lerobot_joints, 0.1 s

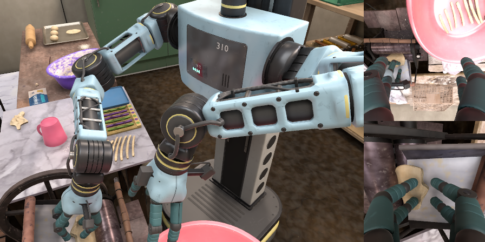R joints 72 8 -86 72 51 -84 86, 567 -11 656, 35 -13 -93, 87 -32 37, 19, tips 18 -18 131, 19 18 131, -19 18 131, -19 -19 131. L joints -44 131 46 122 98 -55 -49, 471 172 800, 31 -13 -94, 38 92 0, 112, tips 19 66 131, 19 -66 131, -19 -66 131, -19 66 131. Torso joints 485. Base. Camera 633 437 1259, -54 -58 -61, -73 68 -1
{"right_j1.pos": 72.0, "right_j2.pos": 7.7, "right_j3.pos": -85.8, "right_j4.pos": 72.2, "right_j5.pos": 50.5, "right_j6.pos": -84.3, "right_j7.pos": 86.2, "right_grip.pos": 17, "right_thumb_x.pos": 18.5, "right_thumb_y.pos": -17.7, "right_thumb_z.pos": 131.1, "right_index_x.pos": 18.6, "right_index_y.pos": 17.8, "right_index_z.pos": 131.2, "right_middle_x.pos": -18.6, "right_middle_y.pos": 18.1, "right_middle_z.pos": 130.9, "right_ring_x.pos": -18.6, "right_ring_y.pos": -18.6, "right_ring_z.pos": 131.1, "left_j1.pos": -44.0, "left_j2.pos": 130.8, "left_j3.pos": 45.5, "left_j4.pos": 121.7, "left_j5.pos": 97.7, "left_j6.pos": -55.0, "left_j7.pos": -48.7, "left_grip.pos": 100, "left_thumb_x.pos": 18.6, "left_thumb_y.pos": 66.0, "left_thumb_z.pos": 131.1, "left_index_x.pos": 18.6, "left_index_y.pos": -66.1, "left_index_z.pos": 131.0, "left_middle_x.pos": -18.6, "left_middle_y.pos": -66.1, "left_middle_z.pos": 131.0, "left_ring_x.pos": -18.6, "left_ring_y.pos": 66.0, "left_ring_z.pos": 131.1, "t1.pos": 485.2, "forward.pos": 0.0, "left.pos": 0.0, "turn_left.pos": 0.0}

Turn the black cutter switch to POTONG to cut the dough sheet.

{"right_j1.pos": 72.1, "right_j2.pos": 7.7, "right_j3.pos": -85.7, "right_j4.pos": 72.4, "right_j5.pos": 50.6, "right_j6.pos": -84.5, "right_j7.pos": 86.3, "right_grip.pos": 18, "right_thumb_x.pos": 18.4, "right_thumb_y.pos": -18.0, "right_thumb_z.pos": 131.2, "right_index_x.pos": 18.6, "right_index_y.pos": 17.6, "right_index_z.pos": 130.9, "right_middle_x.pos": -18.6, "right_middle_y.pos": 19.0, "right_middle_z.pos": 131.1, "right_ring_x.pos": -18.6, "right_ring_y.pos": -17.6, "right_ring_z.pos": 131.1, "left_j1.pos": -44.0, "left_j2.pos": 130.9, "left_j3.pos": 45.5, "left_j4.pos": 121.6, "left_j5.pos": 97.8, "left_j6.pos": -55.0, "left_j7.pos": -48.7, "left_grip.pos": 100, "left_thumb_x.pos": 18.6, "left_thumb_y.pos": 66.0, "left_thumb_z.pos": 131.1, "left_index_x.pos": 18.6, "left_index_y.pos": -66.1, "left_index_z.pos": 131.0, "left_middle_x.pos": -18.6, "left_middle_y.pos": -66.1, "left_middle_z.pos": 131.0, "left_ring_x.pos": -18.6, "left_ring_y.pos": 66.0, "left_ring_z.pos": 131.1, "t1.pos": 485.2, "forward.pos": 0.0, "left.pos": 0.0, "turn_left.pos": 0.0}
